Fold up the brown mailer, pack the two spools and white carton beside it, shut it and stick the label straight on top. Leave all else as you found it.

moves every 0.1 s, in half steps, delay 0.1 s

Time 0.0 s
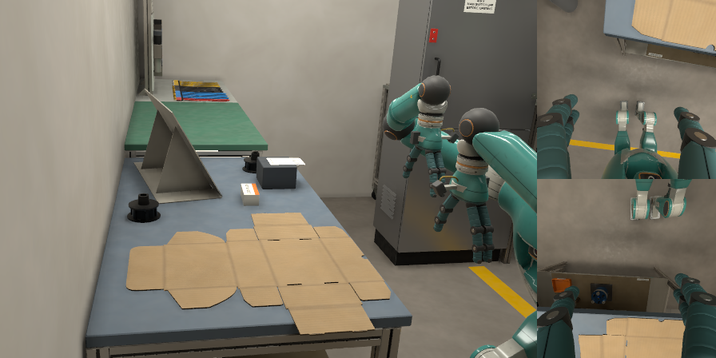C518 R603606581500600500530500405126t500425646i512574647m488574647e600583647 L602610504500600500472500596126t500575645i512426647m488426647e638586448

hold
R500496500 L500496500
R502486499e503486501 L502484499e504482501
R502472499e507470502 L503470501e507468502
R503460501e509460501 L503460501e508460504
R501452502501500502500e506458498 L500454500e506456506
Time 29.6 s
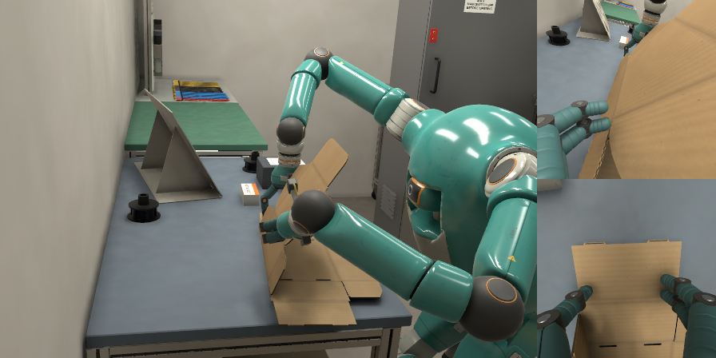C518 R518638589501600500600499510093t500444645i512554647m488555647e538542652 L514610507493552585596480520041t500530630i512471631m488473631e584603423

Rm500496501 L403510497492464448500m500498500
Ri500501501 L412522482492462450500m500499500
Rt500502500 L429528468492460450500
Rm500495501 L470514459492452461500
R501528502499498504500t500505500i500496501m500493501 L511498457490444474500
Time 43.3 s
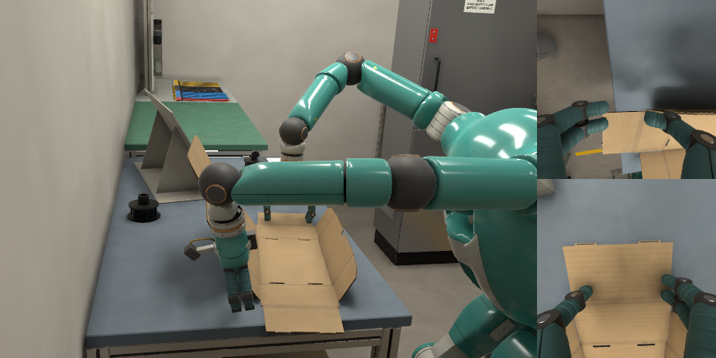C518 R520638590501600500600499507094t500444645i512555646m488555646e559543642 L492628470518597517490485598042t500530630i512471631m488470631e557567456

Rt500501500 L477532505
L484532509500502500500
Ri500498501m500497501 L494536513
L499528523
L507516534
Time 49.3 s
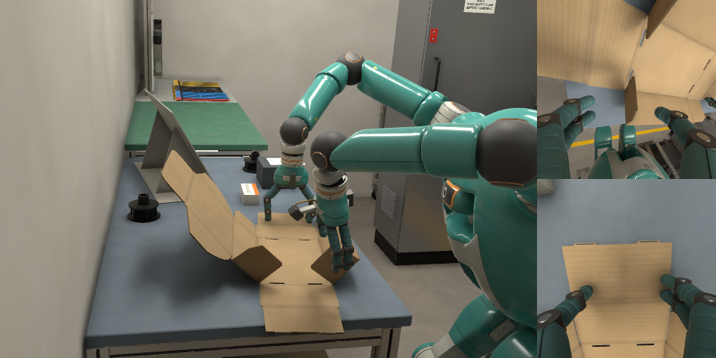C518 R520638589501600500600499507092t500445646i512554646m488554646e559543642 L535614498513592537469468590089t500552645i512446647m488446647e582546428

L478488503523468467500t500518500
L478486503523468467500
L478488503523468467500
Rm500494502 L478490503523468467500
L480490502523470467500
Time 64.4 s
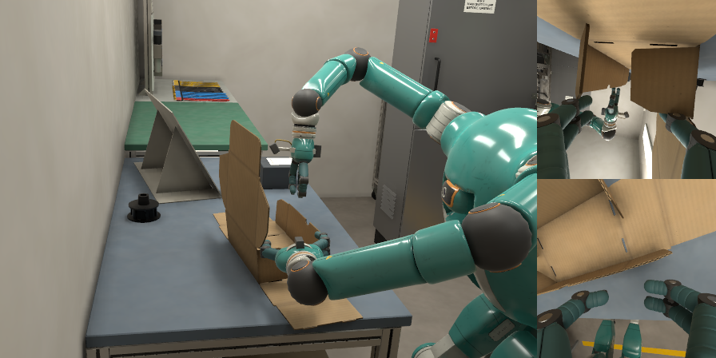C518 R524616574497598479490521597042t500470630i512529631m488529631e565541648 L517617507494514599401508493091t500554646i512446646m488446647e581575422

R477494591502484506500
R480524582502482506500
R482552569502482508500e522520529
R487576552501484508500e513522521
R493576536500486506500
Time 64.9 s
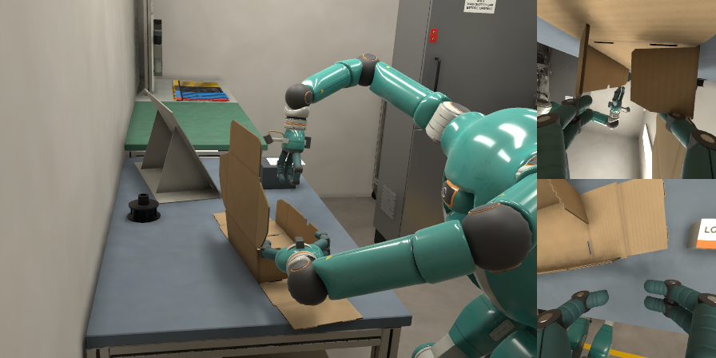C518 R518619598494598479473518594042t500470630i512529631m488529631e574546661 L517617508494514599401508493091t500554646i512446646m488446647e581575422

R495546518501492504500
R497514505
hold
hold
hold
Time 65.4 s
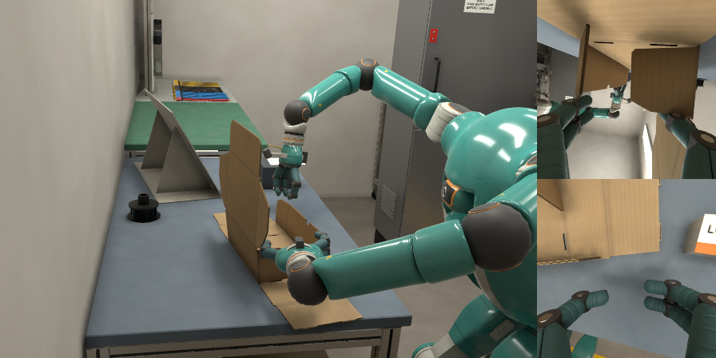C518 R518629603492597479466517592042t500470630i512529631m488529631e575549663 L517617507494514599401508493091t500554646i512446646m488446647e581574423

hold
R497500499
hold
R497502499
R497502499
hold
Rt500502500i500498500m500498500
R498488501501518497500i500499500
R497470499502542493500t500507498i500495498m500495498
R499458496502554493500t500504500i500496500m500496500
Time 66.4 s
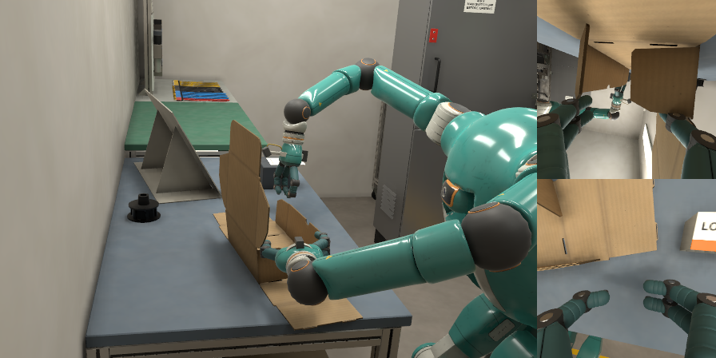C518 R517628603492598481476517596039t500471630i512528631m488528631e575549663 L517617508494514599401508493091t500554646i512446646m488446647e581574423

R500456494503556491500t500505498i500495498m500495498
R498462486503558491500t500498501i500500501m500500501e492476482
R493470473504558492500t500500499i500498500m500498500e483472472
R493480464504558492500t500506498i500494498m500494498e474476464
R491490459504558492500t500500501i500500501m500499500
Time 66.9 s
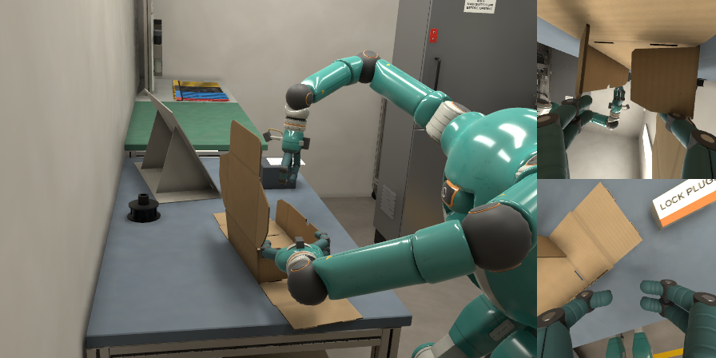C518 R517617598491599488530514594032t500475629i512524630m488524630e574543659 L517617507494514599401508493091t500554646i512446646m488446647e581575422

R490498457503558491500i500501501m500501501
R492502456503558491500t500497502
R490504457504558492500
R490504457504558492500e471484448
R490504457502558493500e472484446
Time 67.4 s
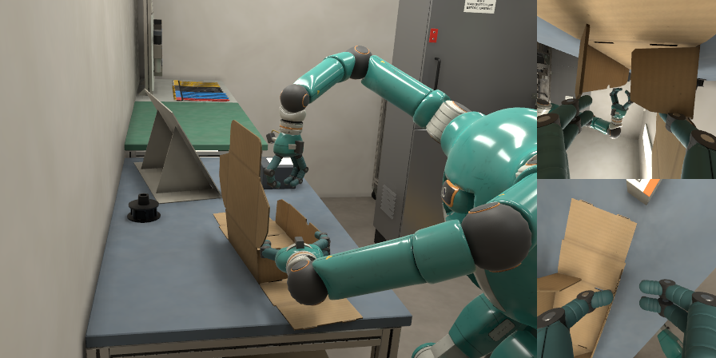C518 R515617587495600496576506565031t500475630i512523631m488523631e565539647 L517617507494514599401508493091t500554646i512446646m488446647e581574423

R490504457502556493500
R492520469503540495500
R496542487
R497556499
R498558501t500503500i500498500m500498500
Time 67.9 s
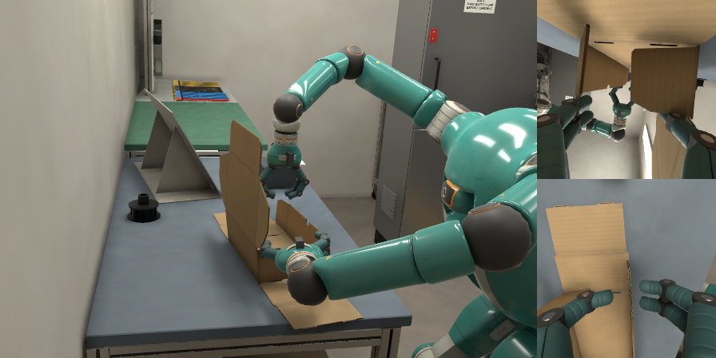C518 R514623579499600500593501536031t500475630i512523631m488523631e558538636 L517617507494514599401508493091t500554646i512446646m488446647e581575422

R498540501t500507500i500495500m500495500
R498516501
Rt500504500i500495500m500495500
Rt500502500i500495500m500495500
Rt500502500i500495500m500495500
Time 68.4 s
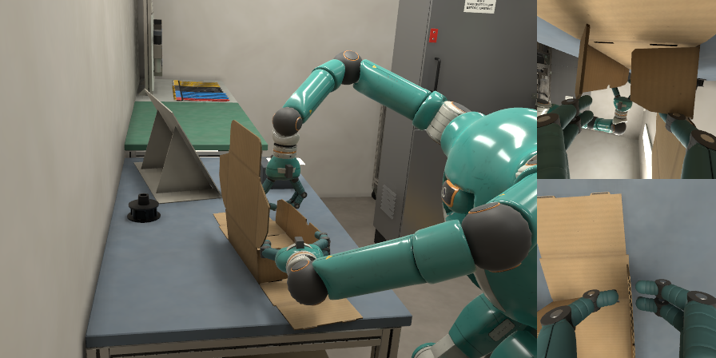C518 R514630579499600499593501536019t500482630i512518631m488518631e556542636 L517617507494514599401508493091t500554646i512446646m488446647e581574422

Rt500502500i500495500m500495500
Rt500503500i500495500m500495500
Rt500504500i500495500m500495500
Rt500504500i500495500m500495500
Rt500504500i500495500m500500499
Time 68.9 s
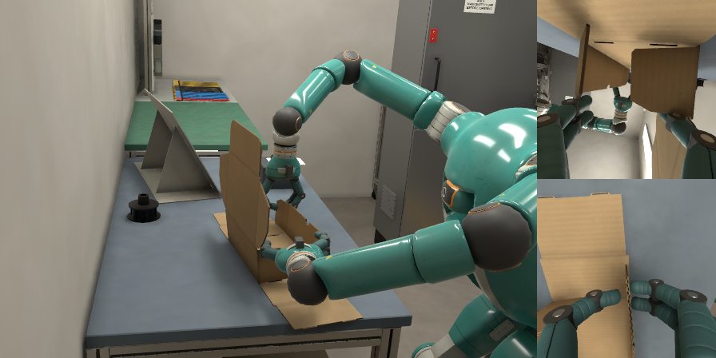C518 R514630579499600499593502536009t500485630i512511631m488512631e556542636 L517617507494514599401508493091t500554646i512446646m488446647e581575422

Rt500504500i500495500
Rt500504500i500495500
Rt500505499i500500499m500501500
Rt500505499
Rt500504497i500496498m500497499
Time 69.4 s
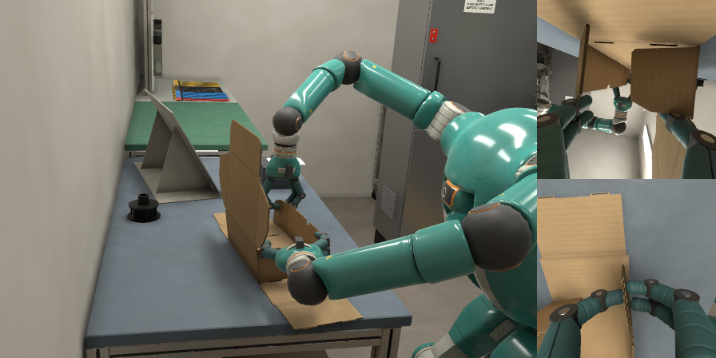C518 R514630579499600499593502536002t500491630i512507631m488512630e556542636 L517617507494514599401508493091t500554646i512446646m488446647e581575422

R499502498t500508493i500489494m500492496
Rt500512489i500484491m500488493
Rt500513490i500485491m500489494
Rt500514489i500484491m500489494
hold
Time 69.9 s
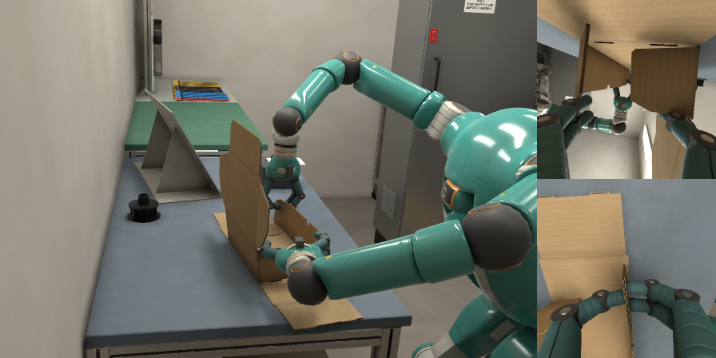C518 R514630579499600499593501536000t500492629i512507630m488509629e556542636 L517617508494514599401508493091t500554646i512446646m488446647e581575422

hold
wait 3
R506500498500504500500
R514500498501508502500
R523502495499510503500
R533502492499512503500
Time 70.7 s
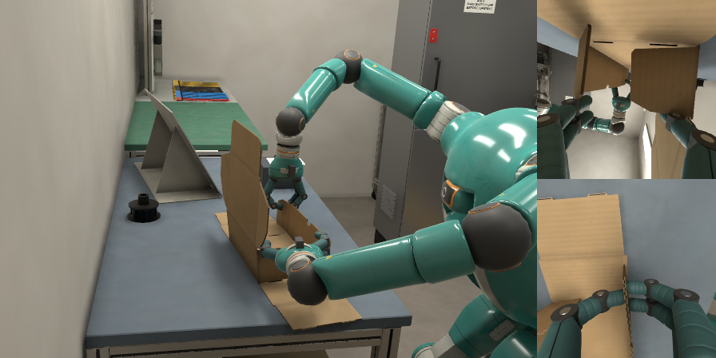C518 R516630579498600500594502533000t500492629i512507631m488508629e556541636 L517617507494514599401508493091t500554646i512446646m488446647e581575422

R539502490499514503500e511480503
R543502489499514503500e511482503
R542502487499516503500e510486505
R542502487499516503500e507488502
R541502485499516503500e506486498
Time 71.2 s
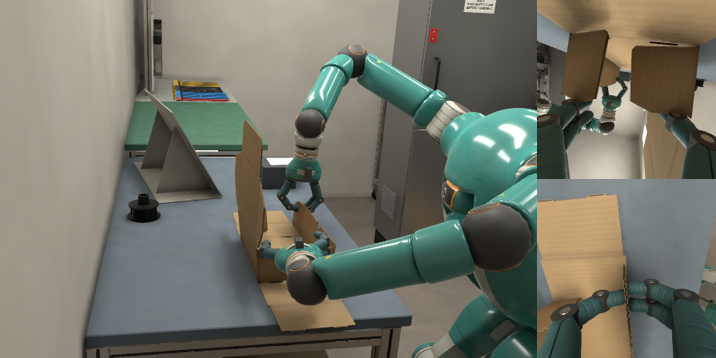C518 R527630577494600499598506520000t500492629i512507631m488508629e559538638 L516617507494514599401509493090t500554646i512446646m488446647e581575423

R543502482499514503500
R540502481499514503500
R536502482499514503500
R523502486
R508502493500504500500
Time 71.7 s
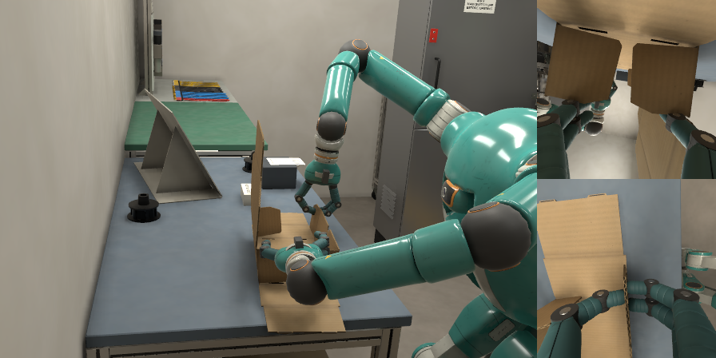C518 R537630574491600500599509507000t500492629i512507631m488508629e561534637 L516617507494514599401509493090t500554646i512446646m488446647e581574423

hold
hold
R490500495501474497500
R479500492504448494500t500514489i500484489
R474500490505438496500e491508490
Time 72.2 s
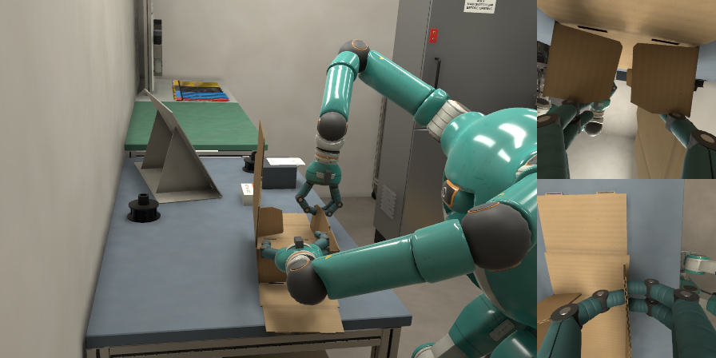C518 R536630573492600500598508519000t500492629i512507631m488508629e560534636 L516617507494514599401509493090t500554646i512446646m488446647e581574423

R477500488504436499500e492506488
R479500486504436501500
R481502485504438501500
R484502482506438498500
R486502481506436498500
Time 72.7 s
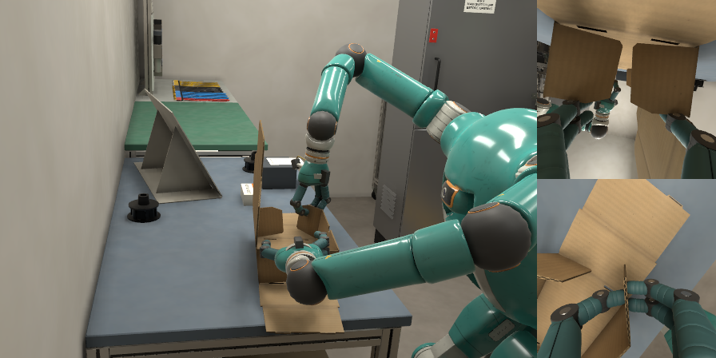C518 R530630570493600500571505570000t500492629i512507631m488507629e558537634 L516617507494514599401509493090t500554646i512447647m488446647e581575423

R487502479504436499500e488508483
R489502478504436499500e490504482
R493504479504436501500
R495504478506438500500
R497504478506438498500
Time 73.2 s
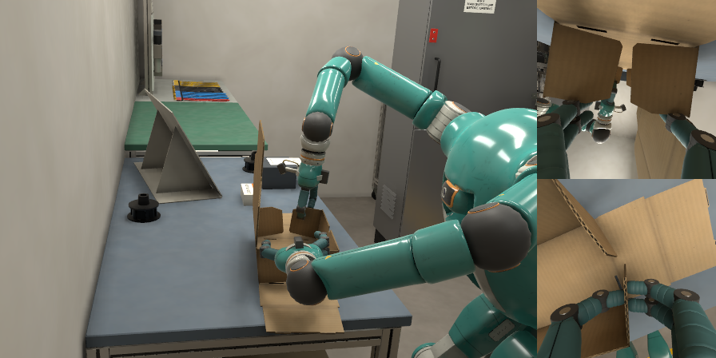C518 R528629564493600499519502598000t500492629i512507630m488507629e555539630 L516617507494514599401509493090t500554646i512447647m488446647e581575423

R502504479506438498500
R504504480504438499500
R507504481506436498500e493504485
R508504481506436498500e493504483
R511506482506438498500t500514490m500493495e494504487
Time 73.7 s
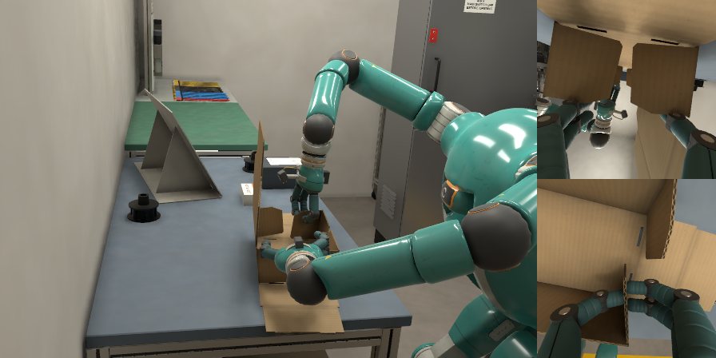C518 R528629558493600500462498592000t500492629i512506630m488507629e552541626 L516617507494514599401509493090t500554646i512447647m488446647e581575423

R514506485506438498500
R513504489504444499500
R504504501502486499500
R493508511498528501500t500511492i500487492m500495497
R487506519496550499500t500504497i500495497m500498499
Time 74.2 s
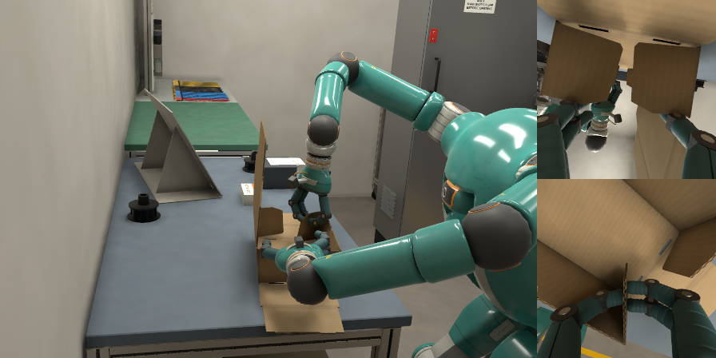C518 R530629555493600499434496575000t500492629i512507630m488506628e551542623 L517617507494514599401510493091t500554646i512444646m488446647e581574423

R488504523496558499500t500499500i500501500m500501500e506494513
R490502522496558499500t500498500i500502500m500502500e507490510
R494500521496556499500t500499500i500501500m500501500e508490512
R497496522496556499500t500498500i500502500m500502500
R498488520496554501500t500493501i500508500m500507501
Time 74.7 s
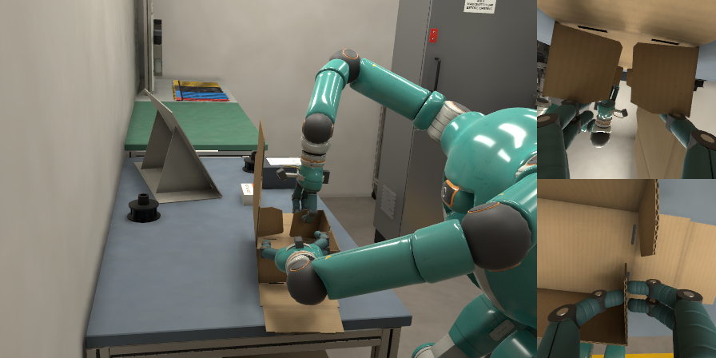C518 R528629561493600499481499598002t500489629i512509631m488508628e553540626 L516617507494514599401509493091t500554646i512446646m488446647e581574423

R499474517496550501500t500484500i500518500m500516502
R502462518496542499500t500482500i500519500m500519502
R506456532494518500500
R509458548490492501500
R514480565486478502500
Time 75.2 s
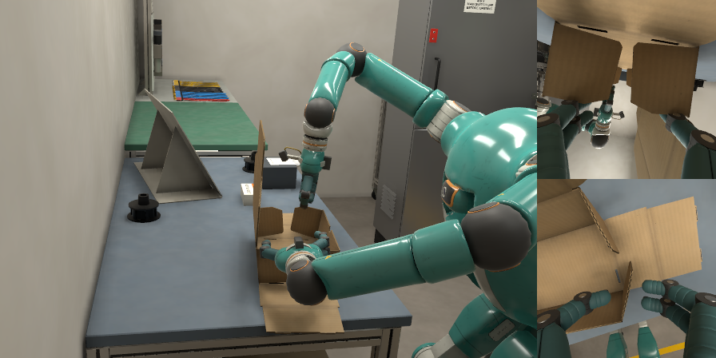C518 R529620568492600497513504599039t500471630i512528631m488527631e558537634 L516617507494514599401509493091t500554646i512446646m488446647e581574423

R516506577486476502500e558518597
R517518581486476502500m500501500
R515516575487478504500
R509512548492488502500
hold
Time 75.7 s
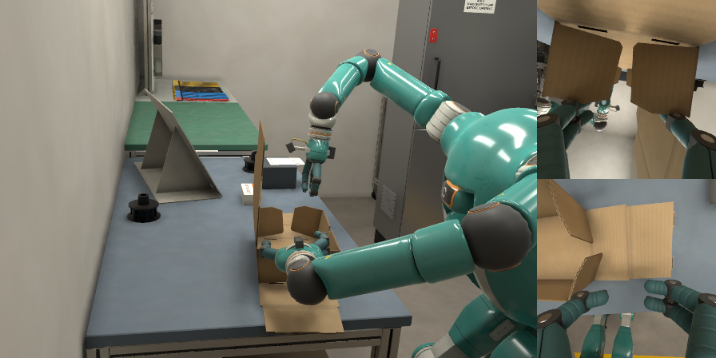C518 R533621588490598482493517598042t500470630i512529631m488529631e574542659 L516617507494514599401509493091t500554646i512446646m488446647e581574423

R498502501
hold
hold
R477530495499498498500
R459560490501498496500
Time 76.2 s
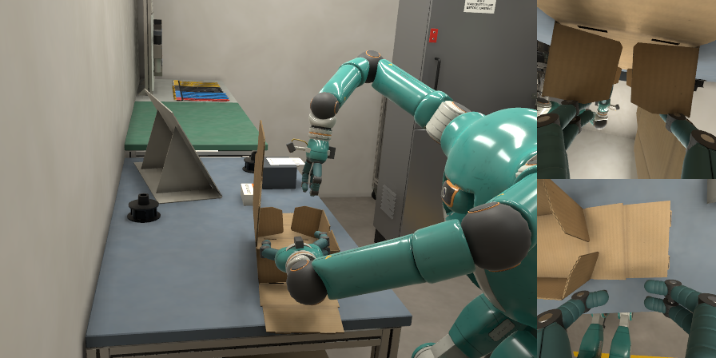C518 R533621588491598482492518598042t500470630i512529631m488529631e576543661 L517617507494514599401509493091t500554646i512446646m488446647e581574423

R468578491500500494500
R482576491499500496500e464522474
R481546479499500496500
R471512461498500494500
R475500449498500492500
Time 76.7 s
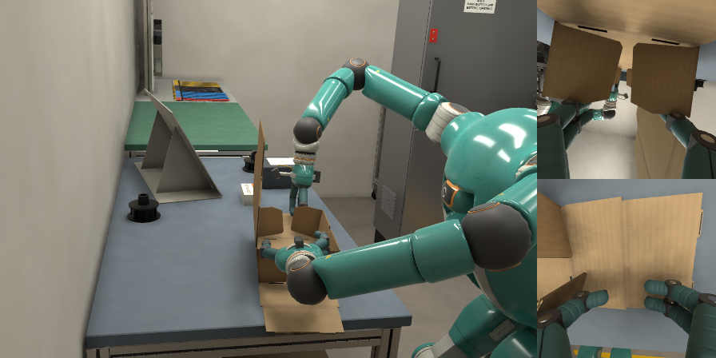C518 R525638583496598481492519598042t500470630i512529631m488529631e565548653 L516617507494514599401509493091t500554646i512446646m488446647e581574423

R485500446498500492500
R499500446499500490500
R510502444500500487500
R519504448501500489500e477500461
R527504454500500494500e482496464
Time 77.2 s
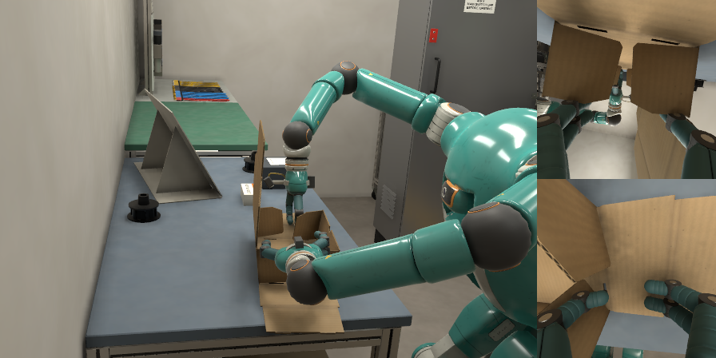C518 R525638569506598480494520598042t500470630i512529631m488529631e556550642 L516617507494514599401509493091t500554646i512446646m488446647e581574423

R538502463499500496500e493488477
R540500473e498488488
R507480496501500502500
R472456517500500506500
R463444529499500509500
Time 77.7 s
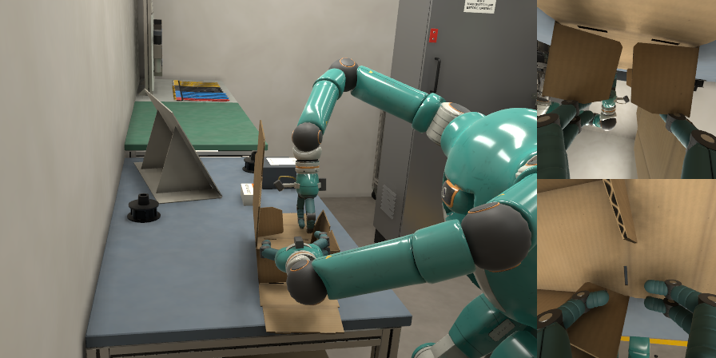C518 R531636562508598480494521598042t500470630i512529631m488529631e554547637 L516617507494514599401509493091t500554646i512446646m488446647e581574423

R471438528499500509500
R479434528499500509500
R484436530501498508500
R482450554501492508500
R477468579501486508500e542498552
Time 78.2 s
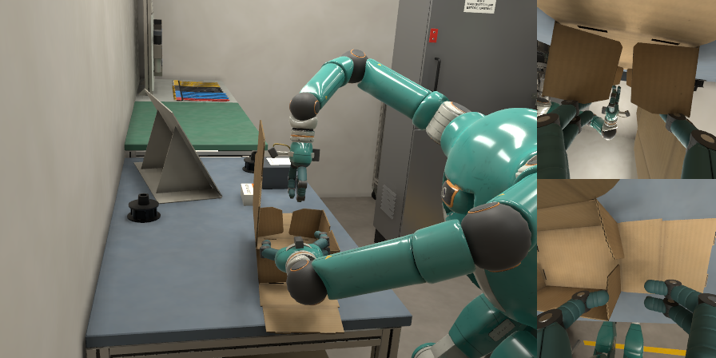C518 R523618571498598479491521597042t500470630i512529631m488529631e562542645 L516617507494514599401509493091t500554646i512446646m488446647e581574423

R477480591500484506500e545504555
R477490591502484506500e541510550
R478518583502484506500
R481548573502482506500
R487572557502482508500
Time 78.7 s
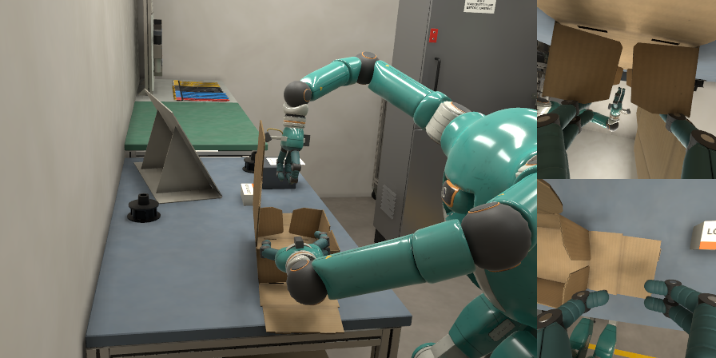C518 R518615593495598479477519595042t500470630i512529631m488529631e573544659 L516617507494514599401509493091t500554646i512446646m488446647e581574423

R492580540502484508500
R496552520
R498518507
R498502501
R497500499500500500500
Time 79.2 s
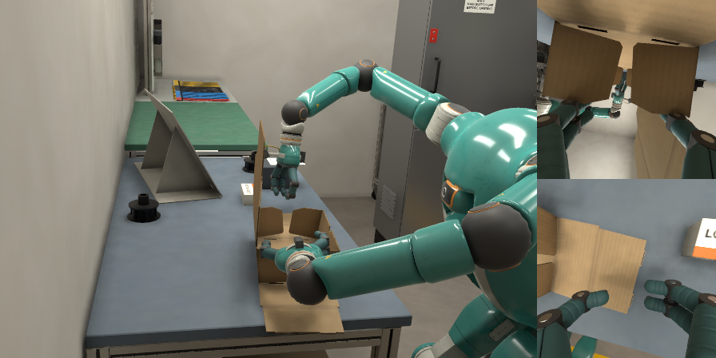C518 R516630603493598479466517593042t500470630i512529631m488529631e574550663 L516617507494514599401509493091t500554646i512446646m488446647e581574423

R497500499
Lm500499500
Lt500502500i500499500
L499514498500498500500t500504500i500498500m500497500
L497514499t500505500i500497500m500497500
L497514499498498501500i500497500m500497500
Lt500504499i500497500
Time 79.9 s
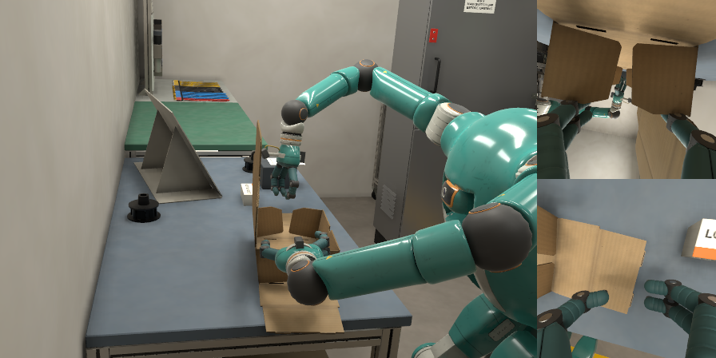C518 R516630603493598479466517592042t500470630i512529631m488529631e574550662 L516617507493514599401508492095t500556646i512444646m488444647e581575422

hold
Lt500503499
hold
hold
hold
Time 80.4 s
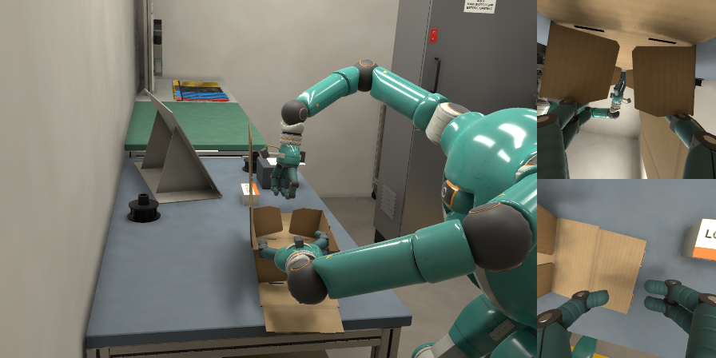C518 R516630603493598479466517592042t500470630i512529631m488529631e574550662 L516617507493515599401508492100t500560645i512442646m488443647e581574422

R500522500502500493500
R499542498504500486500e472506478
R497548497507500483500
R495540497507500483500 Lt500500501
R497534499
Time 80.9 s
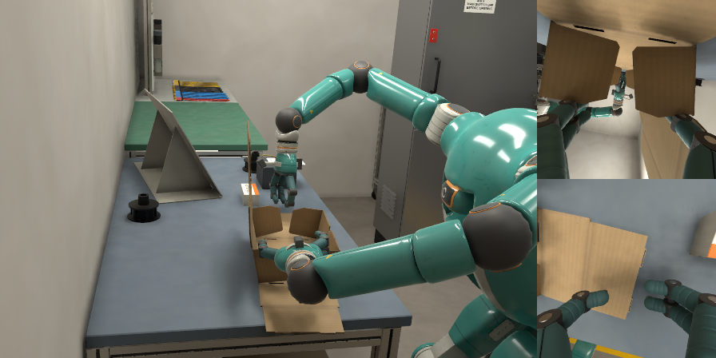C518 R516636602501598482467517593042t500470630i512529631m488529631e569551658 L516617507493515599401508492101t500560645i512442646m488443647e581574422

R499526496 Lt500499501i500499501
R500514487
R502504479 Lt500499500
R500504475499498503500
R502502479497498509500
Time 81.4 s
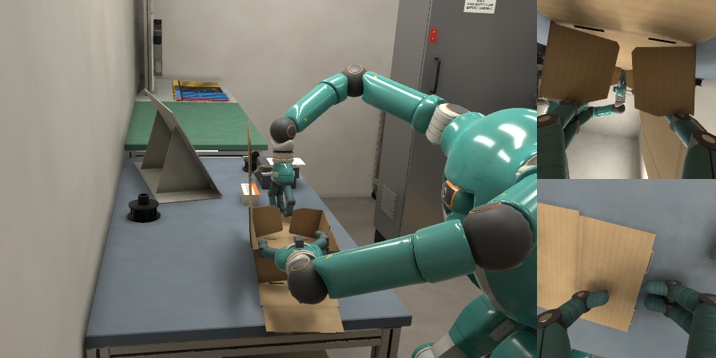C518 R516642600506598484468517593042t500470630i512529630m488529630e565554655 L516617507493515599401508492100t500560646i512441647m488443647e581574422

R502500487492500521500 Lt500497500m500502500
R504498492487500531500i500495500 Lt500494500i500503500m500505500
R504494494483500539500i500494500 Lt500490501i500506501m500507501
R504494494481504540500i500492499 Lt500493501m500505501
R501494489483528531500i500491498m500500501 Lt500498501i500503500m500501501
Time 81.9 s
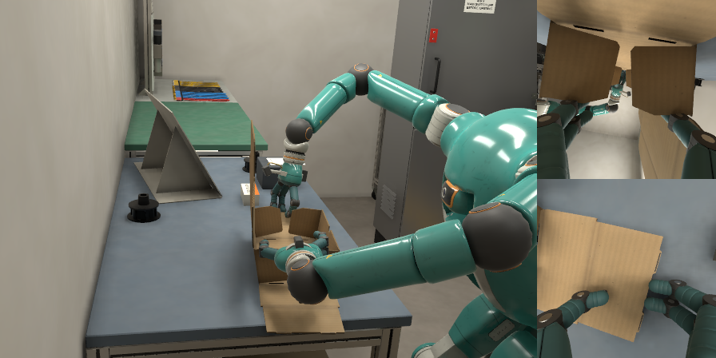C518 R516641598483596477465516592045t500470630i512535632m488529630e572553662 L516617507493515599401508492092t500554646i512443647m488446647e581574422

R496494487483550518500i500490498 Lt500503500i500500499m500497500
R492496488487558511500i500490497 Lt500505499i500498499
R490498495490558507500 Lm500497499
R492492496480548504500 Lt500504499m500497499
R495484497468538504500i500499499m500496500 Li500498500
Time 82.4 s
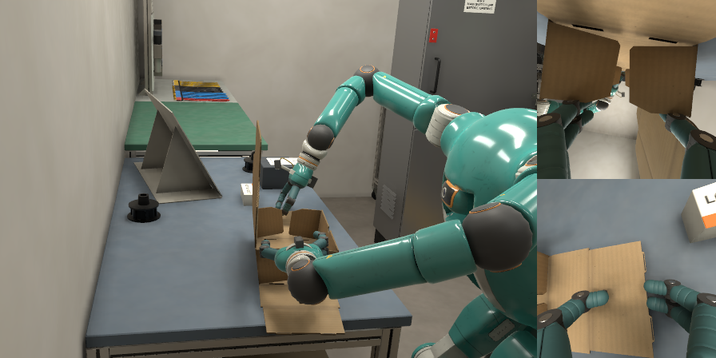C518 R514639598457588480502523597042t500470630i512527630m488532631e577555666 L516617507493515599401508492091t500554646i512445647m488446647e581574422

R499478496461524502500i500504501m500494500
R502474493456510501500i500505501m500492499 Lt500502500
R501474489456500499500m500491498 Lm500499500
R499478490455496498500m500491498
R498484488463490497500m500491498 Lt500501500
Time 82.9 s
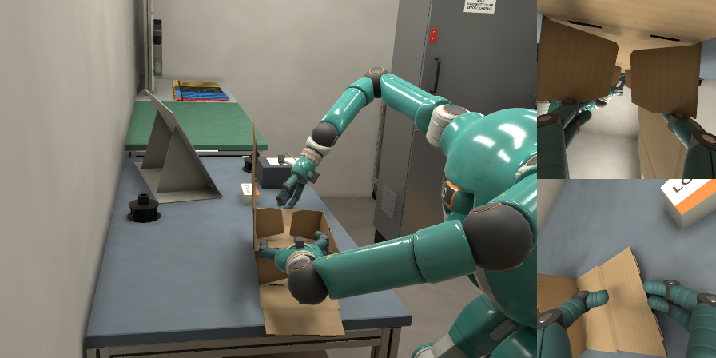C518 R514633597452578460519554582044t500470630i512528630m488533632e587556672 L516617507493515599401507492096t500557646i512444647m488444646e581574422

R499488490475486500500m500492498 Li500499500
R498492494481484500500
R498496494486480496500m500498499
R497502490494468487500m500500499e477524495
R497508484497456478500m500501500e458532486
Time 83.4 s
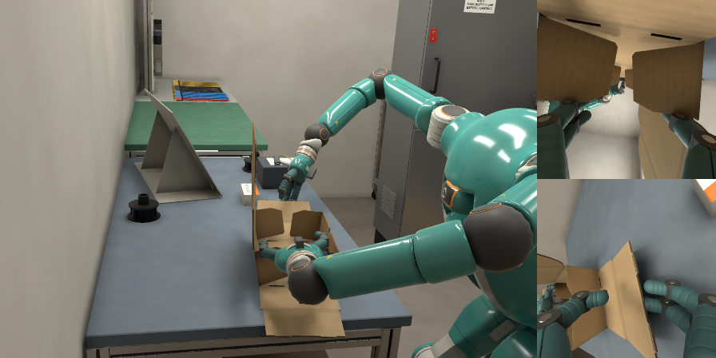C518 R514630595461567437511571569040t500470630i512529630m488524630e589558674 L516617507493515599401507492098t500558646i512443647m488443647e581574422

R499506477503452478500t500497500i500503500m500505500
R502502466514450485500m500506501
R504496461514460491500t500496503i500507506m500508505
R502486461503480497500t500495505m500508506
R502478468493496498500t500495506i500506508m500510509
